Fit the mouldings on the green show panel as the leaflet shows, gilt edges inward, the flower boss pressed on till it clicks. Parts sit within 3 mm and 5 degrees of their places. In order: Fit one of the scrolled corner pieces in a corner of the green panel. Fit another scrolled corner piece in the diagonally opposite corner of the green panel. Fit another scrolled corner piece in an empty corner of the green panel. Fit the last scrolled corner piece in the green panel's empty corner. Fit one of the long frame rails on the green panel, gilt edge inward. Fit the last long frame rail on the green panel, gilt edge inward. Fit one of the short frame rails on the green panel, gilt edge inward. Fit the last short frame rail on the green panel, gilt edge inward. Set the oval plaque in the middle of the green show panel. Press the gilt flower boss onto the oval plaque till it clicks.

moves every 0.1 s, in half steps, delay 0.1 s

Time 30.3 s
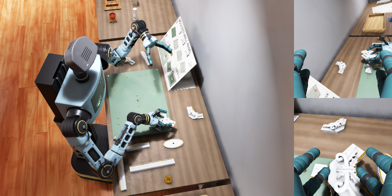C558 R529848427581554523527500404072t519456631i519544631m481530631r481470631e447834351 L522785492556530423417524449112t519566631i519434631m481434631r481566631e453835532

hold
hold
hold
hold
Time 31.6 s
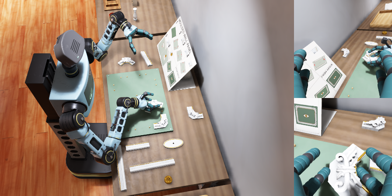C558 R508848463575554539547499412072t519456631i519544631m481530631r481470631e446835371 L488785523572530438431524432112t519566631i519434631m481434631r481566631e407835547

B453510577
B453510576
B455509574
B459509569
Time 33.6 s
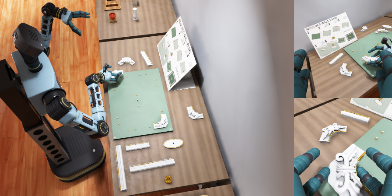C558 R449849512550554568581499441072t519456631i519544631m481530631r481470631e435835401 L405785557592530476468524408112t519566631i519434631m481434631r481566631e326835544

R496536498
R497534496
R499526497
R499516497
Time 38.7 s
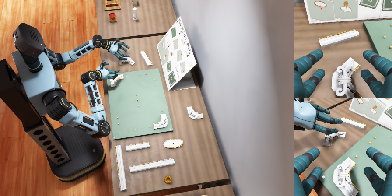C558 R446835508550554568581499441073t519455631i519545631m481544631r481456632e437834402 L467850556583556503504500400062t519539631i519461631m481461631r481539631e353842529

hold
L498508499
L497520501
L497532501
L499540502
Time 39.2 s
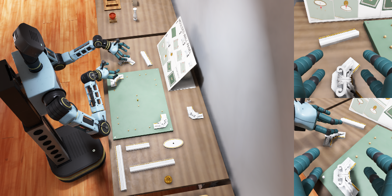C558 R447835508550554568581500441073t519455631i519545631m481544631r481456632e437834402 L467852556583556503504500400062t519539631i519461631m481461631r481539631e353842528

L499544502498498499500
L497546501
L498544499
L498540499e497504489
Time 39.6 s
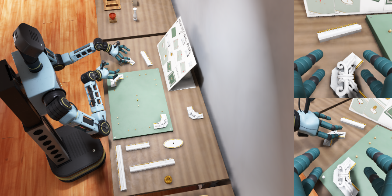C558 R447835508550554568581499441073t519455631i519545631m481544631r481456632e437834402 L467859557583556504505499400062t519539631i519461631m481461631r481539631e351843528

L498530499
L498520499
L498512499
hold
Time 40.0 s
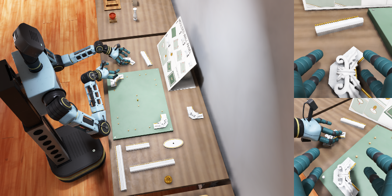C558 R447835508550554568581499441073t519455631i519545631m481544631r481456632e437834402 L467864557583556504505499400062t519539631i519461631m481461631r481539631e351843527

hold
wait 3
L498496499
L497496496
hold
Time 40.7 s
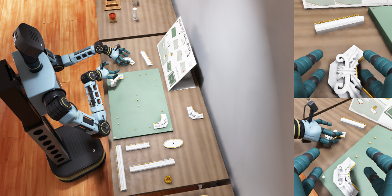C558 R446835508550554568581500441073t519455631i519545631m481544631r481456632e437834402 L467865557583556504505499400062t519539631i519461631m481461631r481539631e351843527

hold
L498498499
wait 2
Lm500512500r500488500
hold
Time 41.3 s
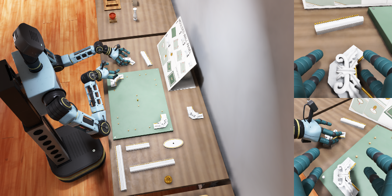C558 R447835508550554568581500441073t519455631i519545631m481544631r481456632e437834402 L467865556583556504505499400062t519539631i519461631m481461631r481539631e351843526

hold
Lm500506500r500494500
Lm500509499r500491499
Lm500513499r500487499
Lm500516497r500483497
Lm500518496r500482496
Lm500520495r500480495
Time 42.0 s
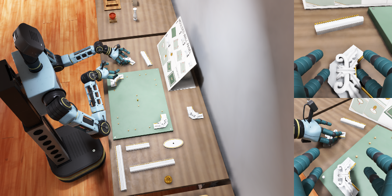C558 R446835508550554568581499441073t519455631i519545631m481544631r481456632e437834402 L467865556583556504505499400062t519539631i519461631m481470632r481530632e351843526

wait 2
L498488499
L498476499
L498456499
L496442498
L490432497501504498500e505494512
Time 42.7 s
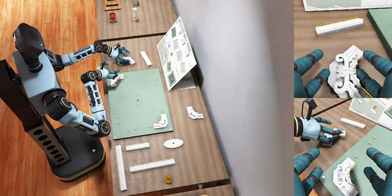C558 R447835508550554568581500441073t519455631i519545631m481544631r481456632e437834402 L467860557583556504505499400062t519539631i519461631m481470632r481530632e351843527

L478430495500510500500e494494515
L451442490500520500500e469496524
L423456486500530500500e442496532
L401474481500538500500e420496534
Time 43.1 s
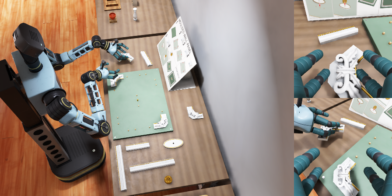C558 R447835508550554568581500441073t519455631i519545631m481544631r481456632e437834401 L463850556583556498498500400062t519539631i519461631m481470632r481530632e347842531

L395486480500542500500e415492532
L412494482500536500500
L437498487500528500500
L464500492
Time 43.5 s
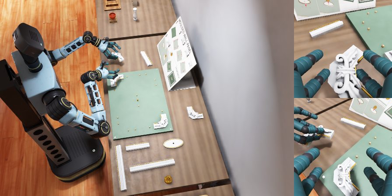C558 R446835508550554568581499441073t519455631i519545631m481544631r481456632e437834402 L447848553581555482478500402062t519539631i519461631m481470632r481530632e335841535

hold
hold
hold
hold
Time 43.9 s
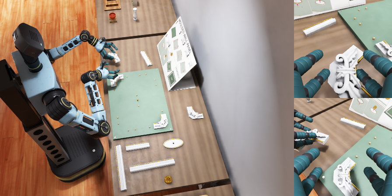C558 R446835508550554568581499441073t519455631i519545631m481544631r481456632e437834402 L444848552580556477473500404062t519539631i519461631m481470632r481530632e333841536

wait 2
B503499496
B512497485
B525495469
B537492455
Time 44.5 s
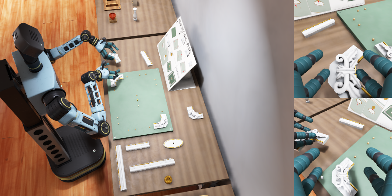C558 R450834506552554567579499439073t519455631i519545631m481544631r481456632e440834399 L449847550580555475470500405062t519539631i519461631m481470632r481530632e342841538

B545489444
B549488438
B550488437
B547488441
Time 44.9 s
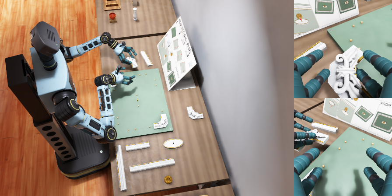C558 R480835493562554557568500426073t519455631i519545631m481544631r481456632e451834389 L487848537574556462454499411062t519539631i519461631m481470632r481530632e379841543

B541490449
B531493461
B519496476
hold
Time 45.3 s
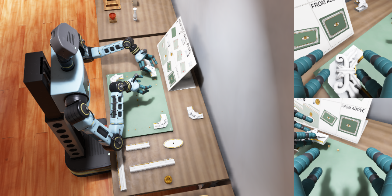C558 R502835478569554548557500418073t519455631i519545631m481544631r481456632e457834381 L514848521568556452442499418062t519539631i519461631m481470632r481530632e404841543

hold
hold
hold
hold
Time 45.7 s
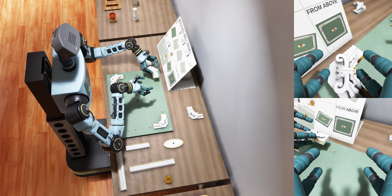C558 R501834478570554547556499417073t519455631i519545631m481544631r481456632e457834381 L514847520568555452442500419062t519539631i519461631m481470632r481530632e404841543

hold
hold
hold
hold
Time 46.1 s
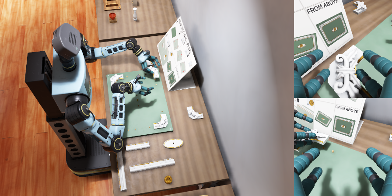C558 R502835478570554547556500417073t519455631i519545631m481544631r481456632e457834381 L515848520567556451442500419062t519539631i519461631m481470632r481530632e404841543

hold
L498510499
L497520501
L494532503
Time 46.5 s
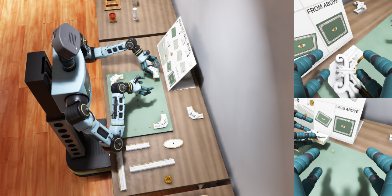C558 R502835478570554547556499417073t519455631i519545631m481544631r481456632e457834381 L514849520567556451442500419062t519539631i519461631m481470632r481530632e404841543

L494536503
L495534502
L496526500
L497514501
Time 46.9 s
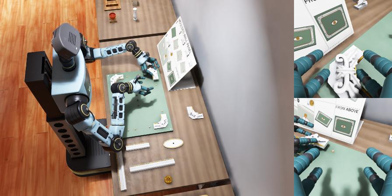C558 R502835478570554547556499417073t519455631i519545631m481544631r481456632e457834381 L514854521568556451442500419062t519539631i519461631m481470632r481530632e402841542

hold
hold
L498500499
hold
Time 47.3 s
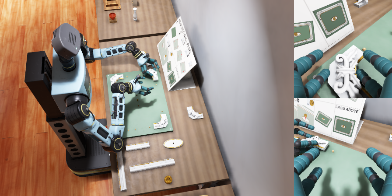C558 R502835478570554547556499417073t519455631i519545631m481544631r481456632e457834381 L514856521567556451442500419062t519539631i519461631m481470632r481530632e402841542

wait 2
L498500499
L498504499500498500500
L498508499
L498512499
L498512499
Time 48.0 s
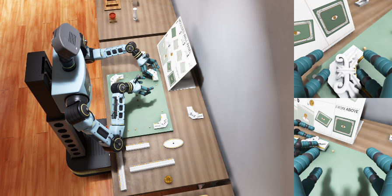C558 R502835478570554547556499417073t519455631i519545631m481544631r481456632e457834381 L514857521568556452443499418062t519539631i519461631m481470632r481530632e401841542

L498514499
L498512499
L498510499
L499506497
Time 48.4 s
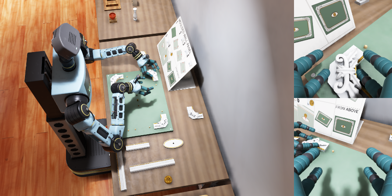C558 R502835478570554547556499417073t519455631i519545631m481544631r481456632e457834381 L514859521568556452443499418062t519539631i519461631m481470632r481530632e401842541

hold
hold
L498500499
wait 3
R506500494500504500500t500505500i500495500m500496500r500504500 Lm500503499r500497499
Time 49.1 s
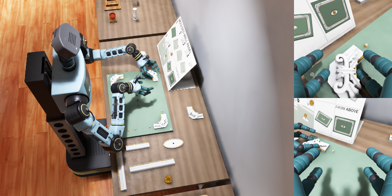C558 R502835478570554547556499417073t519455631i519545631m481544631r481456632e457834381 L514860521568556452443499418062t519539631i519461631m481470632r481530632e401842541

R516504488500508500500 Lm500501500r500499500
R534508475500516500500m500496500 Lt500501500i500499500m500499500r500501500
R549514463500526500500t500503500i500496500m500496500r500503500 Lt500504500i500496500m500497500r500502500
R568520450500534500500t500509499i500485499m500486499r500514499 L499492497t500501500i500499500r500502500e503502495
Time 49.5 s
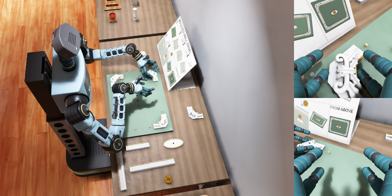C558 R507836475573554542550500413063t519460631i519540631m481540631r481459632e457834381 L514860521568556452443499418064t519541631i519460631m481468632r481532632e401842541

R581524441500542500500t500503500i500495500m500496500r500504500 L499482497t500499500i500501500e505502496
R590526434500544500500t500498500i500503500m500502500r500499500 L498468499m500496500r500504500
R593524432501548498500e509498509 L498456499m500494499r500507499
R593524432501548498500e511496513 L496442498500502500500
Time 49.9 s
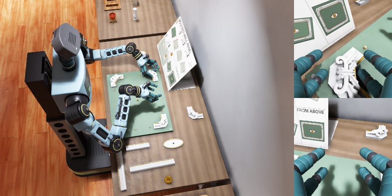C558 R521840464581554523528500404059t519462631i519537631m481537631r481463632e457834382 L514856521568556452443499418063t519540631i519460631m481464632r481536632e402842541

R593524432501548498500e515494519 L491430495
R593526432500548500500i500501500e515494526 L483414489498506499500r500501500
R595526433500548500500e520492531 L474400484498508499500
R595524433500548500500e520492538 L466386479499512497500
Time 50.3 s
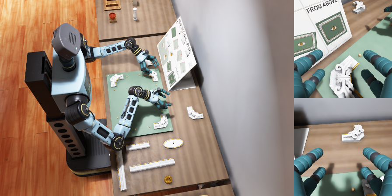C558 R537845453584554501501500400062t519461631i519539631m481539631r481461632e459833385 L512843520567555450441499419063t519540631i519460631m481461631r481539631e403840544

R592524434500546500500e514498550 L459376476499514497500
R585522439500542500500e513498552 L453372473499516497500
R572520446500538500500 L450368471498518499500
R554514459499528497500 L450368471498518499500
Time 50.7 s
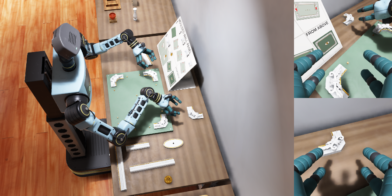C558 R552849442581555480476500403062t519461631i519539631m481539631r481461632e462832393 L505823516563554445435500424063t519540631i519461631m481461631r481539631e407837549

R536508471499520497500 L450368471498518499500e560466532
R519506485 L450368471499518497500e568462530
L450368471499518497500e574456526
R502500496 L453378473498516499500
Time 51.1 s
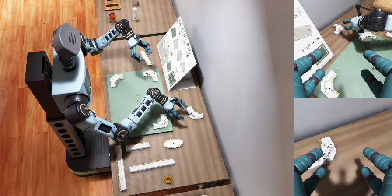C558 R557850439580554473468500405062t519461631i519539631m481539631r481461632e463831396 L497801511559554439428500431063t519540631i519461631m481461631r481539631e418831555

R499498497 L459394476498516499500
L469420481498512499500
L478444486
L486468492
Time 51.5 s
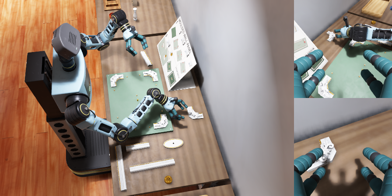C558 R557850439580554473468500405062t519461631i519539631m481539631r481461632e463831396 L491787508554553435423500436063t519540631i519461631m481461631r481539631e427824558

hold
hold
hold
hold
B501502498
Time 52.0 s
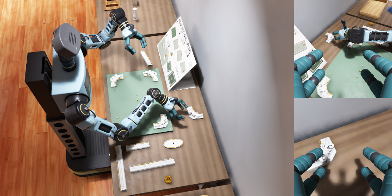C558 R557850439580554473468500405062t519461631i519539631m481539631r481461632e463831396 L491785508554553435423500436063t519540631i519461631m481461631r481539631e428823559

B506510492
B512520484
B519531475
B524539468
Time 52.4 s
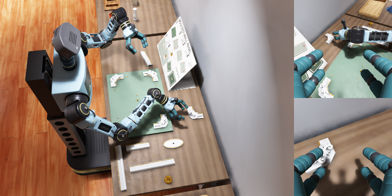C558 R559850438579554470465500406062t519461631i519539631m481539631r481461632e464831401 L494785510552553433421500439063t519540631i519461631m481461631r481539631e436823565

B529546462
B532551459
B534554456
B535554455
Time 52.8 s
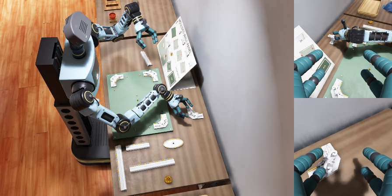C558 R566850442575554461454500411062t519461631i519539631m481539631r481461632e468831416 L511785521544553427414500448063t519540631i519461631m481461631r481539631e460823582

B534553456
B531550460
B528544464
B523536470
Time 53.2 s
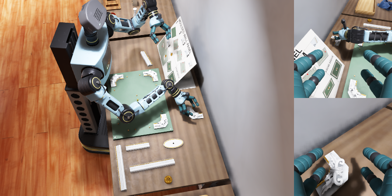C558 R575850445569554452443500418062t519461631i519539631m481539631r481461632e473831430 L530785530534553422408500460063t519540631i519461631m481461631r481539631e486823596

B517527478
B510517486
L494496494 B504507494
hold
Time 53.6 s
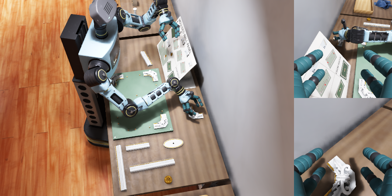C558 R579850445566554448438500421062t519461631i519539631m481539631r481461632e476831435 L539785532529553420406500466063t519540631i519461631m481461631r481539631e496823601

hold
hold
hold
hold
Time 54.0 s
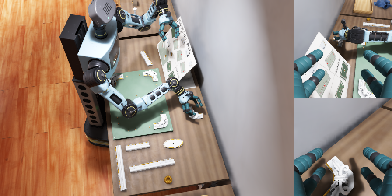C558 R578850444567554448438500421062t519461631i519539631m481539631r481461632e476831435 L538785532529553420406500465063t519540631i519461631m481461631r481539631e496823600

hold
hold
hold
hold
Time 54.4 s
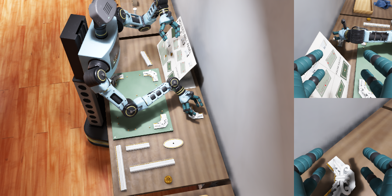C558 R578850444566554448438500421062t519461631i519539631m481539631r481461632e476831435 L539785532529553420406500465063t519540631i519461631m481461631r481539631e496823600

hold
R498508499
R496518498e493508512
R495530497e487516520
R496538495e486516522
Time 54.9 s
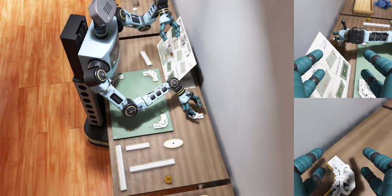C558 R578852444566554448438500421062t519461631i519539631m481539631r481461632e475832436 L539785532529553420406500465063t519540631i519461631m481461631r481539631e496823600

R495544497e485518524
R497546496500502500500e487516525
R496544498e489514521
R496540498
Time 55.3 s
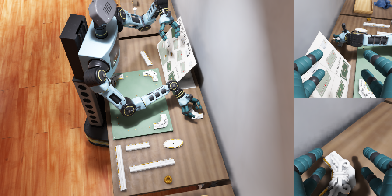C558 R578859444566554448438500422062t519461631i519539631m481539631r481461632e472835440 L539785532529553420406500465063t519540631i519461631m481461631r481539631e496823600

R496530500
R497520501
R497510501
R498504499
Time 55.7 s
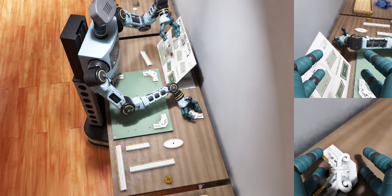C558 R578864444566554447438500422062t519461631i519539631m481539631r481461632e472836441 L539785532529553420406500465063t519540631i519461631m481461631r481539631e496823600

hold
hold
hold
Rm500488500r500512500
hold
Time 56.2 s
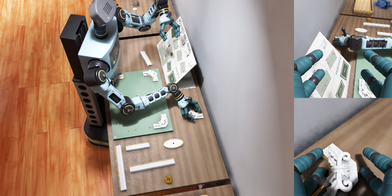C558 R578865444566554447438500422062t519461631i519539631m481537631r481463632e472836441 L539785532529553420406500465063t519540631i519461631m481461631r481539631e496823600

hold
Rm500494499r500506499
Rm500490498r500509498
Rm500487497r500513497
Rm500483496r500516496
Rm500481496r500518496
Rm500481495r500519495
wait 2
R498488499
R498476499
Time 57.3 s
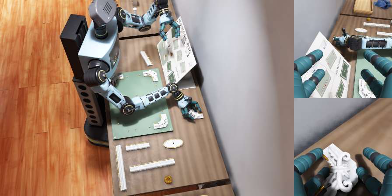C558 R578865444566554447438500422062t519461631i519539631m481530631r481470631e472836441 L539785532529553420406500465063t519540631i519461631m481461631r481539631e496823600

R498458499
R496444500
R490432506500496500500
R482432513500492500500
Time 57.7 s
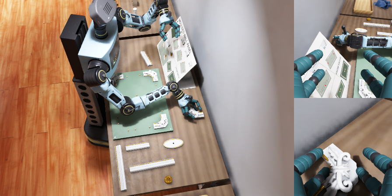C558 R578858444566554448438500422062t519461631i519539631m481530631r481470631e472835440 L539785532529553420406500465063t519540631i519461631m481461631r481539631e496823600

R463442530500484500500e481506481
R445456548500476500500e464514474
R421474567500464500500e443524467
R406488581500458500500e429528467
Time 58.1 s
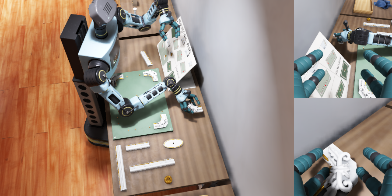C558 R572849450571554454446500416062t519461631i519539631m481530631r481470631e467837437 L539785532529553420406500466063t519540631i519461631m481461631r481539631e496823600

R406498583500456500500e429524467
R414502576500460500500e436518470
R432504559500470500500e453510477
R452504543500480500500
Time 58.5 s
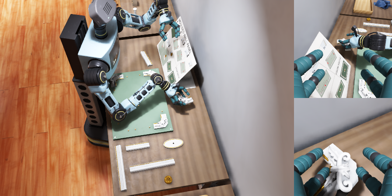C558 R557848463580554472467500406062t519461631i519539631m481530631r481470631e456841432 L539785532529553420406500466063t519540631i519461631m481461631r481539631e496823600

R473502524500488500500
hold
hold
hold
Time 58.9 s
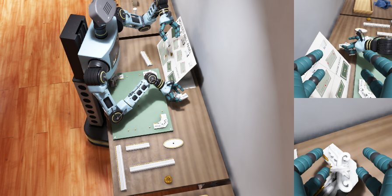C558 R553848467581554478474500403062t519461631i519539631m481530631r481470631e454841431 L539785532529553420406500465063t519540631i519461631m481461631r481539631e496823600

R496500498
hold
B497498498
B490494491
B479488481
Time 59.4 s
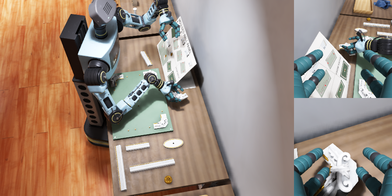C558 R552849467581554477474499404062t519461631i519539631m481530631r481470631e451841429 L539785531529553420406500466063t519540631i519461631m481461631r481539631e495823599

B468483471
B458478463
B451474457
B446471454
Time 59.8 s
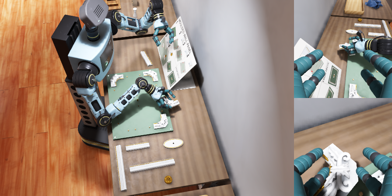C558 R531849450579554470465500407062t519461631i519539631m481530631r481470631e423841422 L523785515521553418403500475063t519540631i519461631m481461631r481539631e485823586

B444471451
B444471451
B446473453
B452475458
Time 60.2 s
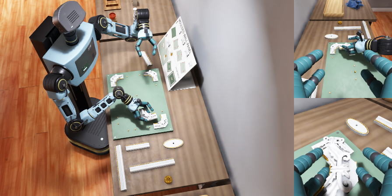C558 R494848428574554459451500413062t519461631i519539631m481530631r481470631e384841416 L496785494509553416401500489063t519540631i519461631m481461631r481539631e469823569

B460479464
B469483472
B479488482
B490494492
